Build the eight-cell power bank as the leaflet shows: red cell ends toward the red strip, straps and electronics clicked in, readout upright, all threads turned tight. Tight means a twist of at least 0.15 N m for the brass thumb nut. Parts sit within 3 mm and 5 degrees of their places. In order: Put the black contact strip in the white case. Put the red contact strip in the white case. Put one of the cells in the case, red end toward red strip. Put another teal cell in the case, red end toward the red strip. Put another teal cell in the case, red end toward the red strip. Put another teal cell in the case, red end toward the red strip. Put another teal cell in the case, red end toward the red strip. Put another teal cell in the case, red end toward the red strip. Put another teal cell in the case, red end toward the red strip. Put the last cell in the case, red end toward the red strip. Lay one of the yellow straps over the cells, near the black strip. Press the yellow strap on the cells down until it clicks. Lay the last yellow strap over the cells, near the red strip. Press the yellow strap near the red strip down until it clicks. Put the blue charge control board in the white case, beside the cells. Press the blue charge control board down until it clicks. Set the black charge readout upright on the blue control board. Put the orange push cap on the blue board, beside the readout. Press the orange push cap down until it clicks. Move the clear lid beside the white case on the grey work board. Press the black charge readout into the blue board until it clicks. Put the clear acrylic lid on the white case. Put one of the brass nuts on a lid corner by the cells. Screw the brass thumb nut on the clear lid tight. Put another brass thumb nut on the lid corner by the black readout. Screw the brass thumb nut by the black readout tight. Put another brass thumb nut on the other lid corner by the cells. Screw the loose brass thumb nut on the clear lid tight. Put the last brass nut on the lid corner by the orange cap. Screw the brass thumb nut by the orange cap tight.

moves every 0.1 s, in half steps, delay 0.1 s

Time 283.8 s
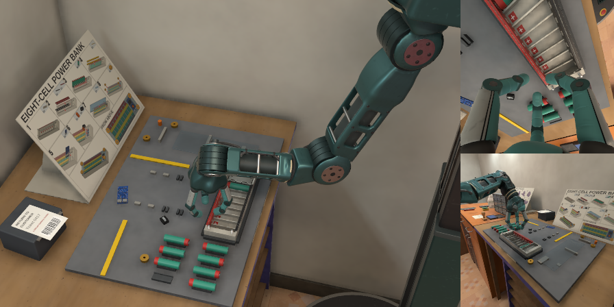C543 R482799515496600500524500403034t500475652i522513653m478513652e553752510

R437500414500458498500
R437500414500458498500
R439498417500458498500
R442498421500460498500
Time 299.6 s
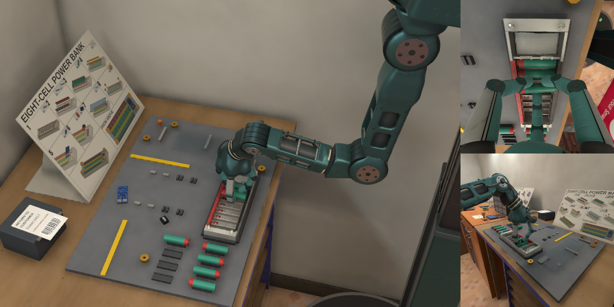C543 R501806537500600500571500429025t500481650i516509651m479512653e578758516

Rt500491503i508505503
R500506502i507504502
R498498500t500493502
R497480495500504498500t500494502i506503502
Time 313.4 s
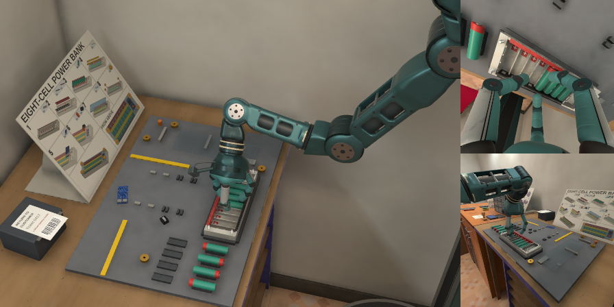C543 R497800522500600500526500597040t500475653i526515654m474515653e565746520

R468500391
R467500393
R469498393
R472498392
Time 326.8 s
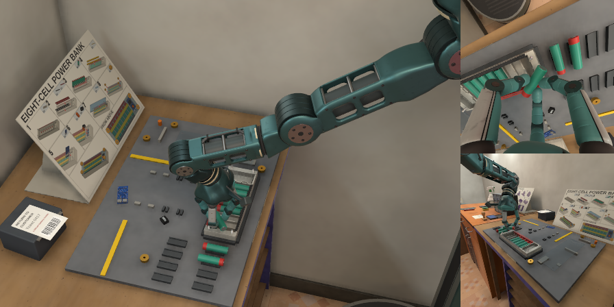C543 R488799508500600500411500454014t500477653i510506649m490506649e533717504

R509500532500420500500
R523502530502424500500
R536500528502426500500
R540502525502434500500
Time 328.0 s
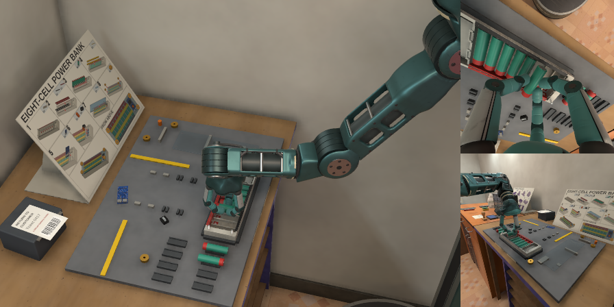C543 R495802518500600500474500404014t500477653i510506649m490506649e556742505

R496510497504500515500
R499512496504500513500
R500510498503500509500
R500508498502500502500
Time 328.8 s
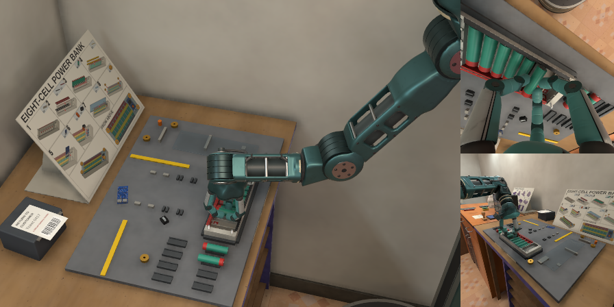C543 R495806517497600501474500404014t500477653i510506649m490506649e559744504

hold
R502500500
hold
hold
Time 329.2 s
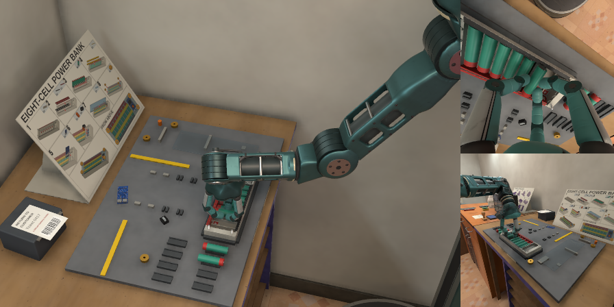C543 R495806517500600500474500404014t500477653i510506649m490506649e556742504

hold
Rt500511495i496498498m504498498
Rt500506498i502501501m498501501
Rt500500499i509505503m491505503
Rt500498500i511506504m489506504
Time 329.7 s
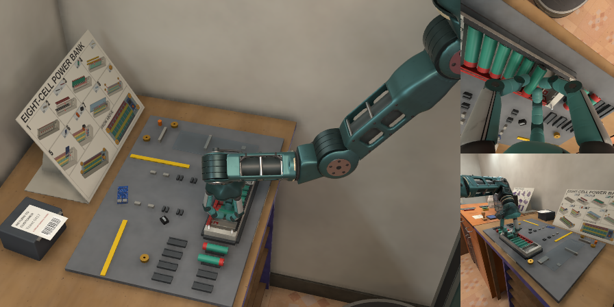C543 R495806517500600500474500404016t500477653i511506649m489507649e556742504

Rt500497500i511506503m489506503
Ri506503501m494503501
Rm498501500
hold
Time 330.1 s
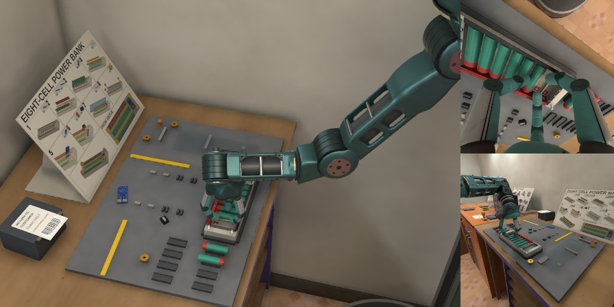C543 R495806517500600500474500404033t500476652i522513653m478513652e556742504

R498486500500504500500
R496462499500508500500t500498500
R485456491500526500500t500499500
R468474482498554500500
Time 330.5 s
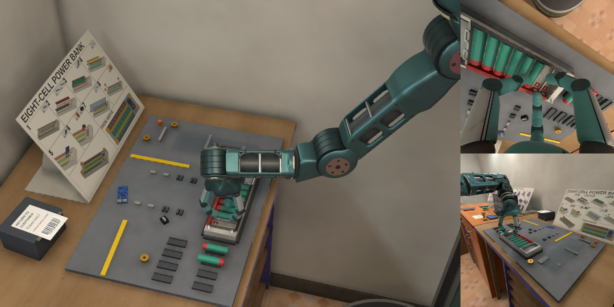C543 R494801517500600500469500405034t500475652i522513652m478513652e555741504

R462492475498574500500t500501500
R472498473500586500500
R489498470500594500500
R503498470500596500500
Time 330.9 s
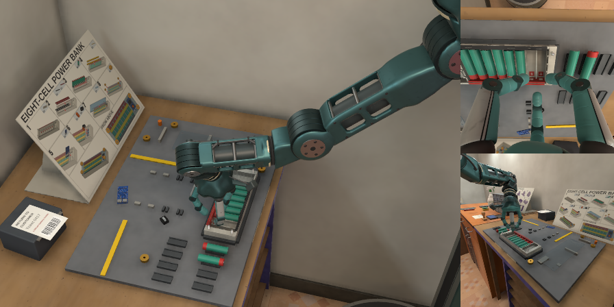C543 R488799511499600500424499435034t500475652i522513652m478513652e541727504

R511498469500596498500
R509498469500596500500
R503498470500596500500
R499502469498596500500
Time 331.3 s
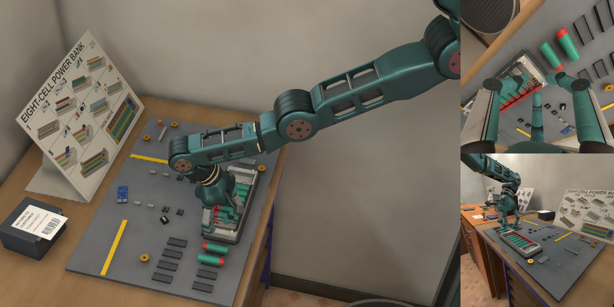C543 R489799505499600501400499499034t500475652i522513652m478513652e533715505

R493502468498596500500
R491502468498596500500
R489500468500596502500
R493500468500596502500
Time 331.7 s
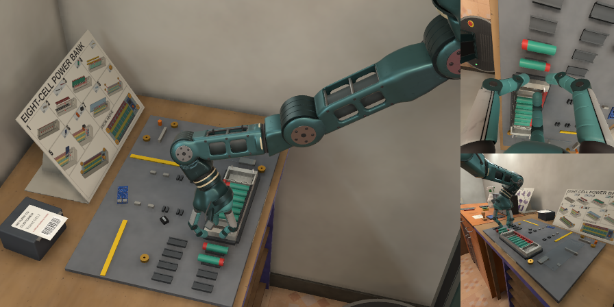C543 R488799498500600501422500563034t500475652i522513652m478513652e536722508

R497502467500594500500
R497502467498596500500
R498500465498596500500
R498500465498594502500
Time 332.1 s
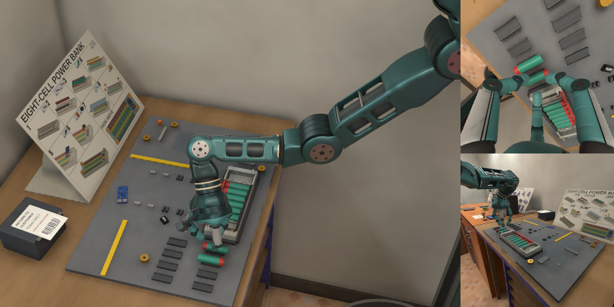C543 R486799491500600501480499598034t500475652i522513652m478513652e547734508

R497502469500582502500
R501506482500548500500
R501510494
R500512500500502500500
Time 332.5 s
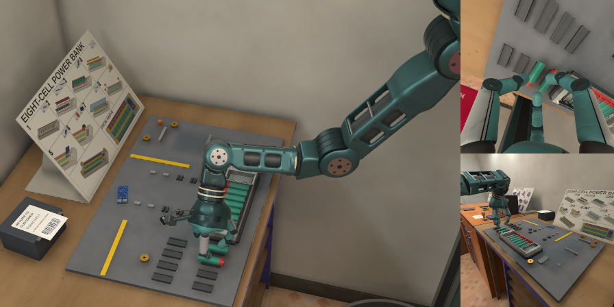C543 R486799486500600500527500596034t500475652i522513652m478513652e557742506

hold
R500502502
hold
hold
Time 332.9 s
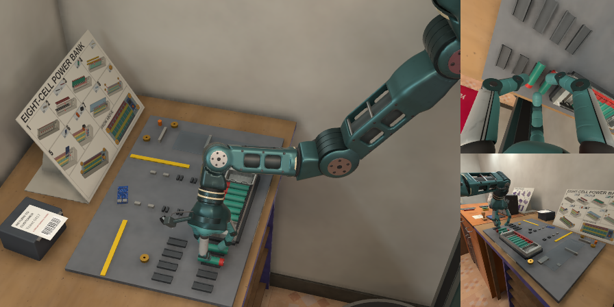C543 R486801486500600500527500596034t500475652i522513652m478513652e557742506

hold
hold
R502518500
R504536501500502500500
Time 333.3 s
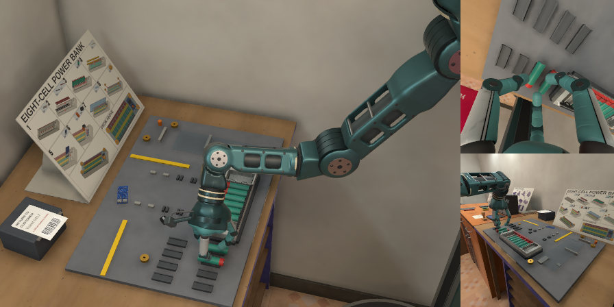C543 R486801486500600500527500596034t500475652i522513652m478513652e557742506

R506542499
R502536498
R500522500
R500508500
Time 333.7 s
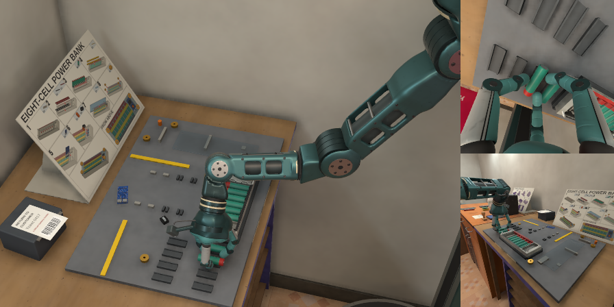C543 R487809486500600500527500596034t500475652i522513652m478513652e557743506

hold
hold
R500500502t500504500i496498500m504498500
hold
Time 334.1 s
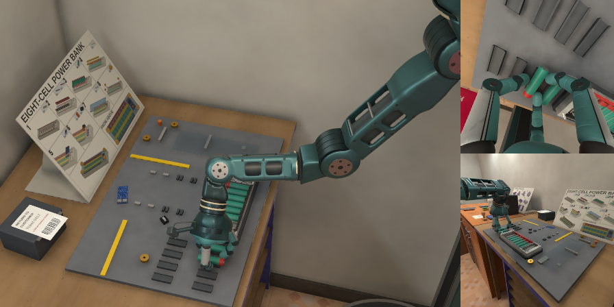C543 R487809486500600500527500596033t500475652i522513652m478513652e557743506

Rt500505500
Rt500499500i496498500m504498500
Rt500503499i497498499m503498499
Rt500507497i492496496m508495496
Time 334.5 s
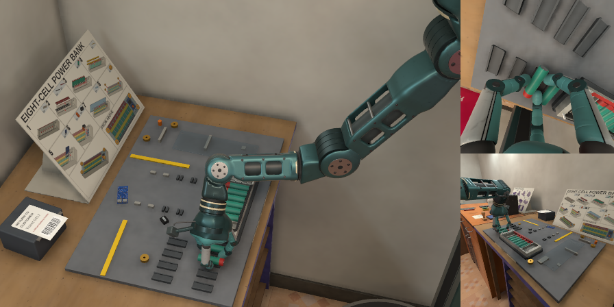C543 R487809486500600500527500596026t500477653i518510652m482511652e557743506

Rt500513495i489494494m511493494
Rt500512495i489494494m511494494
R500486500t500512495i490494495m510494495
R500462500498498500500i491495496
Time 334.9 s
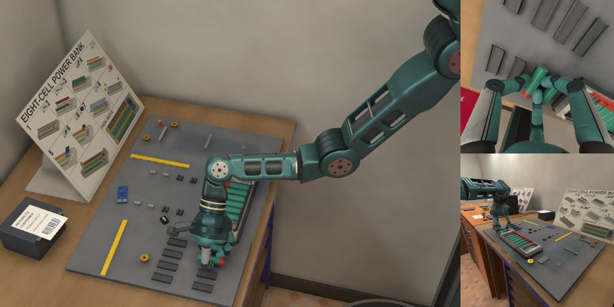C543 R487809486500600500527500596019t500478653i513508650m486508650e557743506

R499450520500484500500
R499452553500458500500
R498466571500436500500
R501484565500426498500
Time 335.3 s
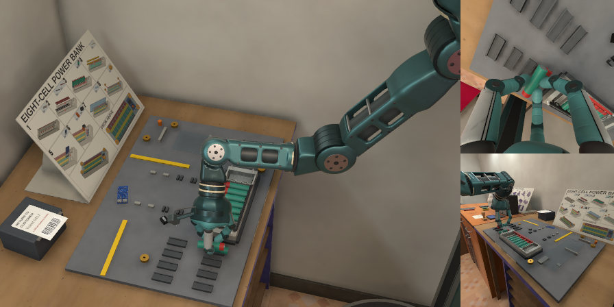C543 R487800493499600500508500600016t500478653i511507649m488507649e555741508

R502496547500420498500
R501500529500412500500
R502500514500410500500
R504498511500410500500
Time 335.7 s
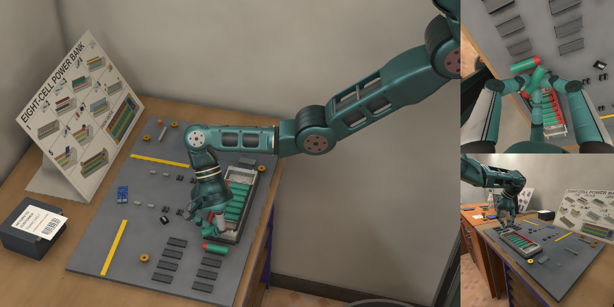C543 R487799502499600500450500587016t500478653i511507649m489507649e545732512

R508498512500408500500
R510498514500408500500
R510498514502408498500
R508498514502408500500
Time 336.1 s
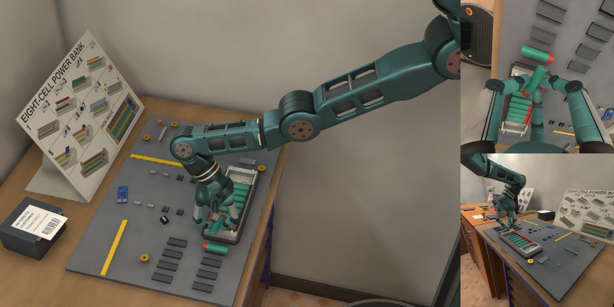C543 R489799505500600500408500538016t500478653i511507649m489507649e535720510

R504498513500408500500
R502502512500408498500
R494498513500410500500
R492500513500410500500
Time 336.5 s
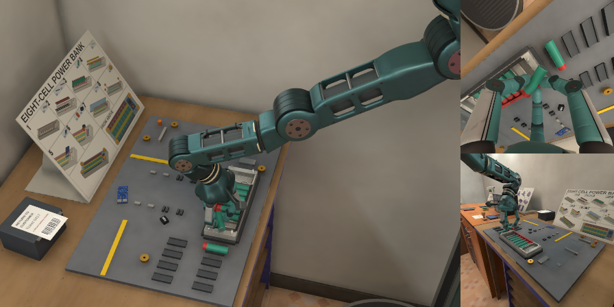C543 R489799508500600500404500473016t500478653i511506649m489507649e532715506

R496502513500410500500
R506500513502408500500
R520500516502410502500
R536500514500414500500
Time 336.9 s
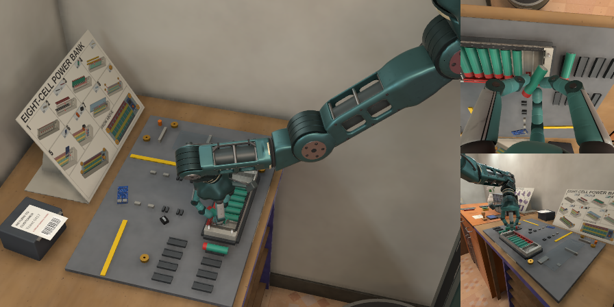C543 R489799511500600500440500420016t500478653i511506649m489507649e541727502

R534504512500434500500
R519512507502466500500
R504514503
R498512500
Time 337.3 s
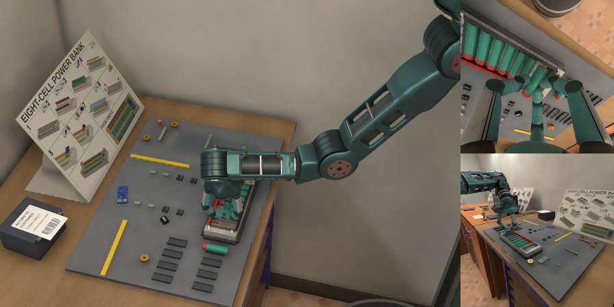C543 R494800513500600500474500403016t500478653i511506649m489507649e555741502

R498508498
hold
hold
hold
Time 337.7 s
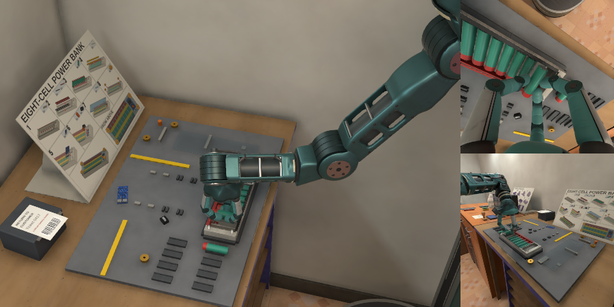C543 R494802512500600500474500404016t500478653i511506649m489507649e555741502

hold
R496506499501500506500
R494510497504500515500
R498510498504498513500
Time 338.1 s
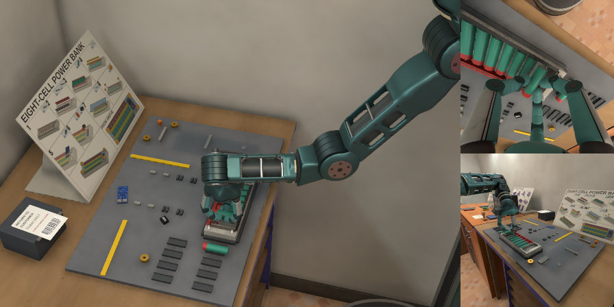C543 R494803512497600501473500404016t500478653i511506649m489507649e556741502

R502508498503498507500
R502508498500500502500
R502510498498500498500
R500510500498500489500
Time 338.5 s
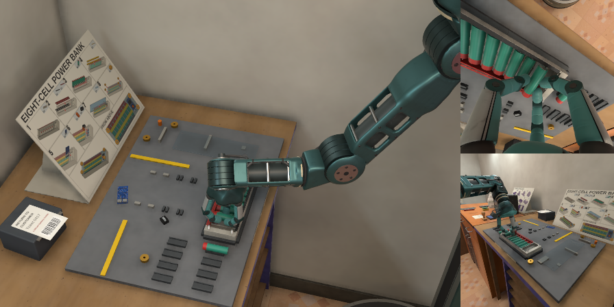C543 R494804512492600502474500403016t500478653i511506649m489507649e559744502

R498508502496500485500
R498504502496500489500
hold
hold
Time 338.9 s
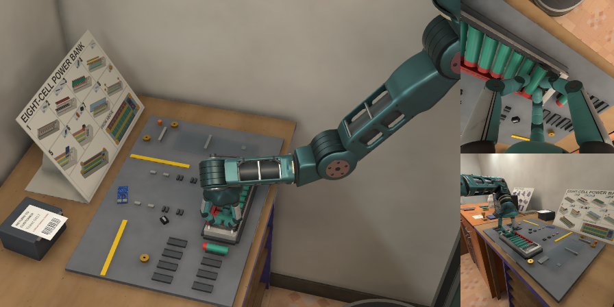C543 R493806512500600500474500403016t500478653i511506649m489507649e554740502

hold
Rt500509496i498499499m502499499
Rt500503498i505503501m495503501
Rt500498499i510506503m490506503
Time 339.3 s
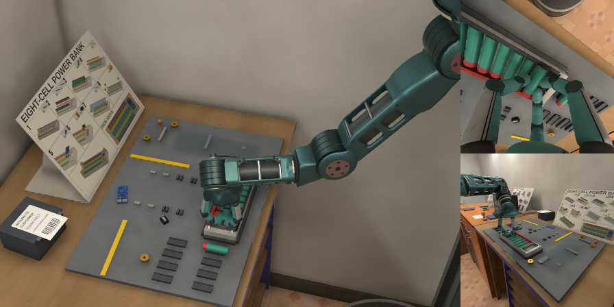C543 R494806512500600500474500403016t500477653i512507649m488507649e554740502

Rt500497500i510506503m490506503
Ri509505503m491505503
R500496500500498500500i503502501m497502501
R499478494500490500500t500497501
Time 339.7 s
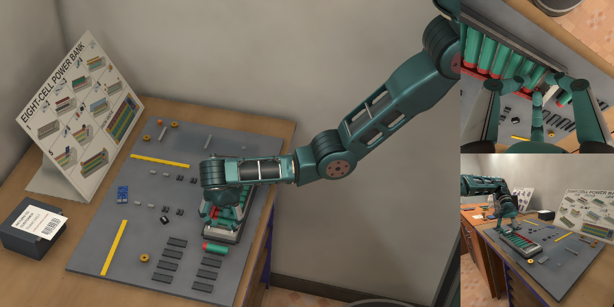C543 R494806512500600500474500403033t500477652i522513653m478513652e554740502

R496462485500474500500t500497501
R491466470500448500500t500499500
R487478455500424500500t500501500
R486490449500414500500
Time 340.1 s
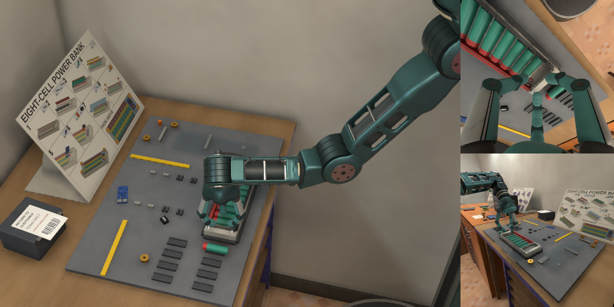C543 R492800508500600500501500400035t500474653i522513653m478513652e557742501

R484496449500412502500t500501500
R486500451500414500500
R489500458500422500500
R492504474500452502500
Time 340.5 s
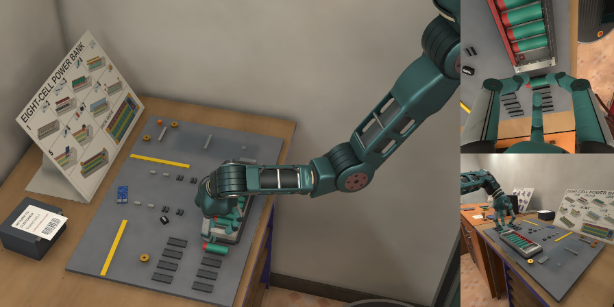C543 R489799497501600500559500420034t500475653i522513653m478513652e563746498

R497510491
R500510498
R500508500
R500504500500500500500
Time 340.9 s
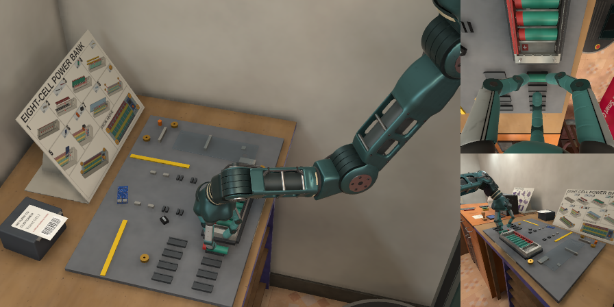C543 R489801495500600500570500429034t500475653i522513653m478513652e565747498

hold
hold
R500516500
R500534500
R500542500
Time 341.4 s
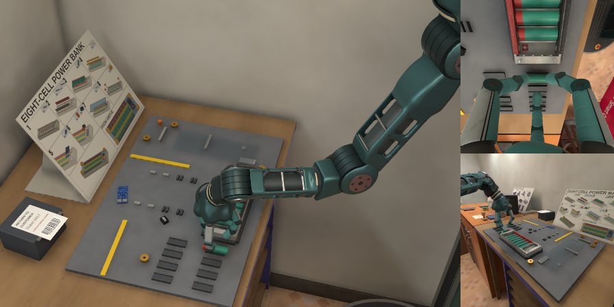C543 R489802495500600500570500429034t500475653i522513653m478513652e565747498

R500538500
R500522500
R500508500
hold
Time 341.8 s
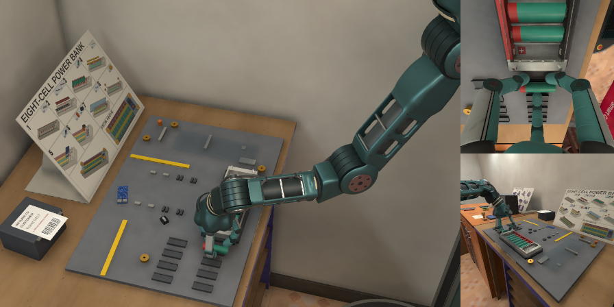C543 R489809495500600500570500429034t500475653i522513653m478513652e565747498

hold
Rt500503500i497498500m502499500
Rt500505500i495497500m504497500
Rt500505500
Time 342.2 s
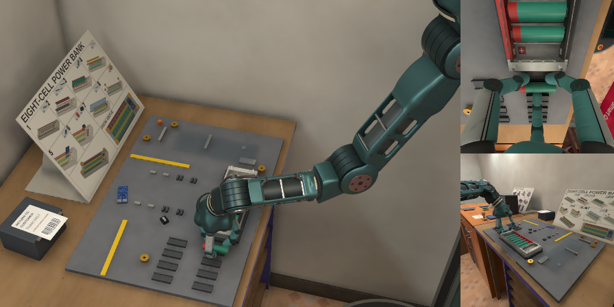C543 R489809495500600500570500429032t500476653i521512653m478512652e565747498

Rt500504500i496497500m504497500
Rt500502499i497498499m502499499
Rt500505498i494496497m507496497
R500496500t500507497i491495495m510494495
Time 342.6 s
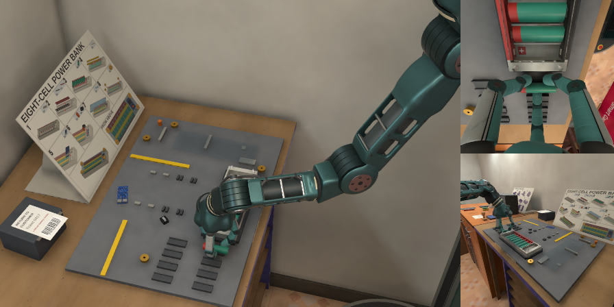C543 R489809495500600500570500429025t500480653i517510653m481511653e565747498

R500474500t500506497m510494495
R503452509t500506497i492495496m512493494
R510448536t500506498i493496497m511494495
R519458566i493496497
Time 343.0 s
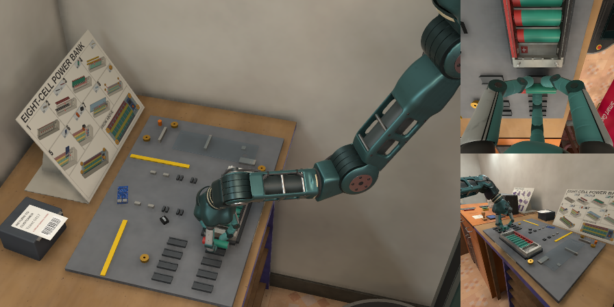C543 R489803496499600500570501429020t500484651i514508651m481511653e566748498

R522476575t500506498i492495496m513493494
R518492562t500507497i491495495m515492493
R510510536i490495495
R502518511
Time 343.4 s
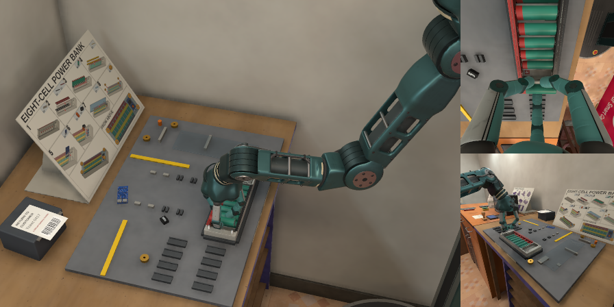C543 R493799510500600500570500429017t500485651i512507650m481511653e570750503

R500516498t500503498i496497498m511493495
R500508498
R500504500t500502499
hold
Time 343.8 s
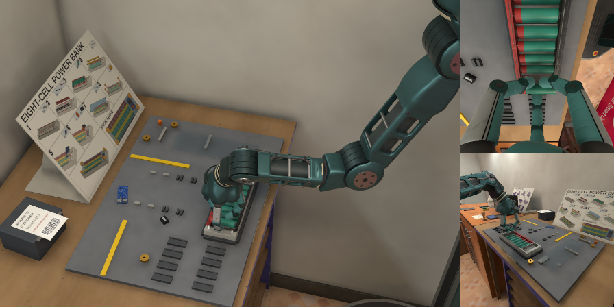C543 R493802510500600500570500429017t500486650i511507650m480512653e571751504

hold
hold
hold
R498504502501498506500
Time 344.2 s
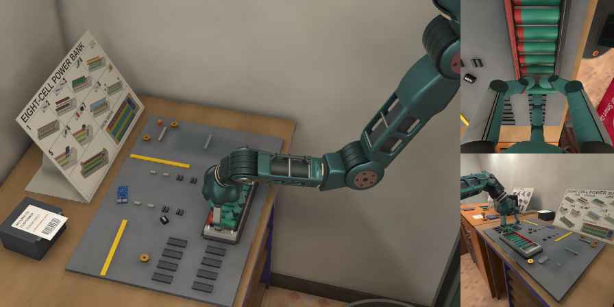C543 R493802510500600500570500429017t500486650i511507650m480512653e571751504

R499508506504498515500
R501510504504498515500
R504508501504500513500
R504506499
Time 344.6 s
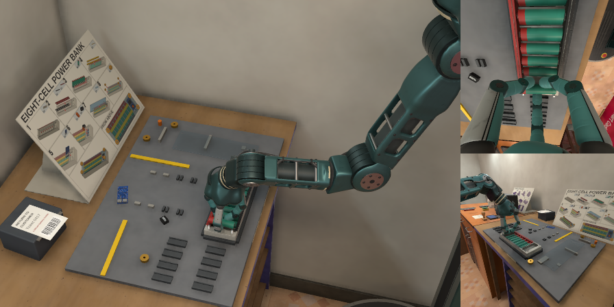C543 R493803511492600502571507430017t500486650i511507650m480512653e575752504

hold
R502502498500500500500
hold
Rt500504498i495497497m513492494
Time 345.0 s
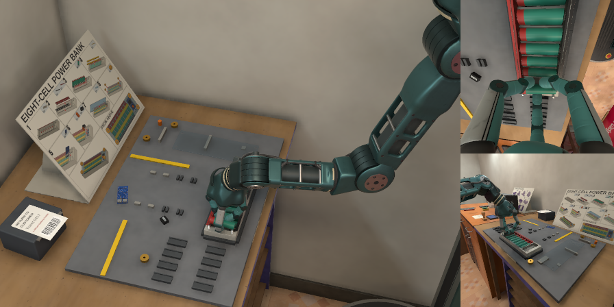C543 R493804511489599503570510429017t500486650i511507650m480512653e577753504

Rt500505497i493496496m515492493
hold
Rt500501499i497498498m511494495
Rt500494501i505503501m504498498
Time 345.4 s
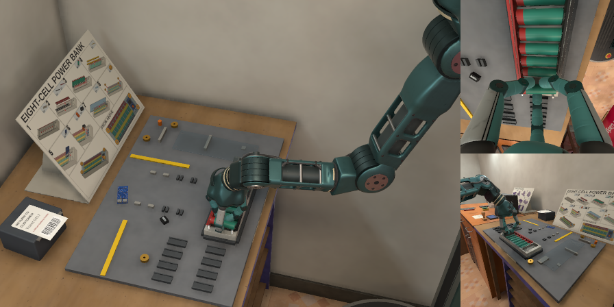C543 R493804511489599503570510429016t500487650i511506650m480511653e577753504

Rt500489503i510506503m499501500
R500502500t500489503i510506503m498501500
Rt500491502i509505503
Rt500497500i504502501
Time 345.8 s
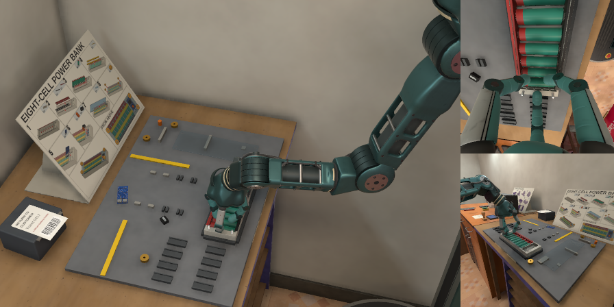C543 R493804511489599503570510429030t500476653i520512652m480512652e577753504

Ri501501500m497502500
R500498500t500501500
R500482500t500501500
R500468500
R498472500m501500500
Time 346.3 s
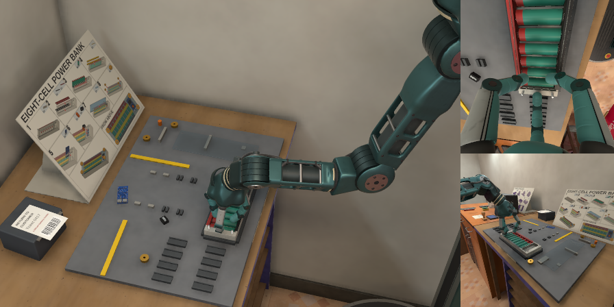C543 R493803511489599503570510429035t500474653i522513653m477513652e577753504

hold
hold
hold
Rt500497501i502501501m498501501
Rt500483504i514508504m486508504
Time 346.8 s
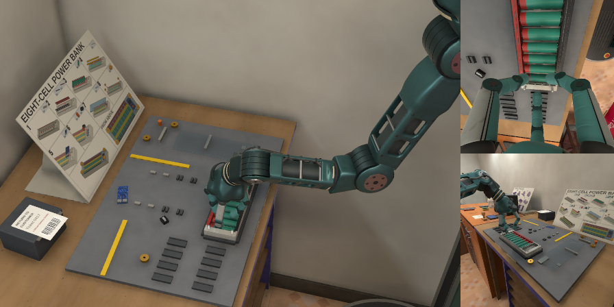C543 R493799511489599503570510429034t500475652i522513653m478513652e577753504

Rt500463505i533519505m467519505
Rt500452501i544526500m456526501
Rt500457496i539522496m461522496
hold
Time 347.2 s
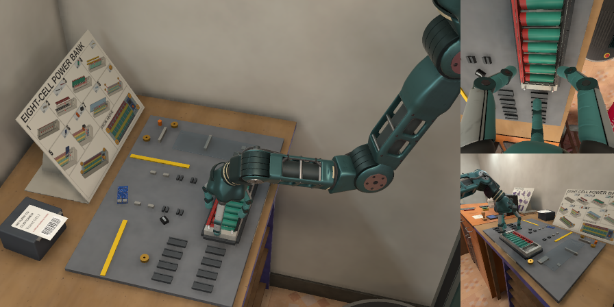C543 R493799511489599503570510429098t500442658i549528658m451529658e577753504

hold
hold
hold
R490492525498516498500t500502500i500500499m501500500
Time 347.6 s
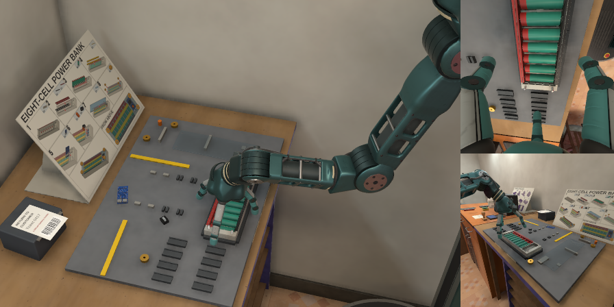C543 R493799511489599503570510429148t500416653i572542653m428542653e577753504

R477484551499536496500t500514500i495497500m506497500
R463474577497554493500t500513500i490494500m511494500
R456470592495566491500t500510500i490494500m510494500
R453466600493572491500t500505500i491495500m510494500
